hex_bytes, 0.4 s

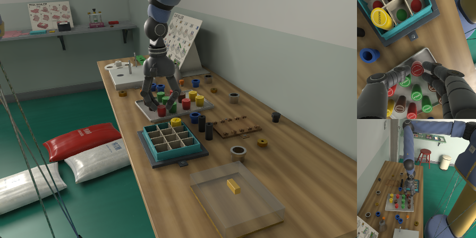R -79 409 938, 0 100 0, -97 0 22, 26, tips 0 -25 177, 15 23 179, -15 24 178. Camera 460, -2 45 89, 100 4 0

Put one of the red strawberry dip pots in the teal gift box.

7FA8097AA800800800EF48008307F38007E87F88007EB7F8
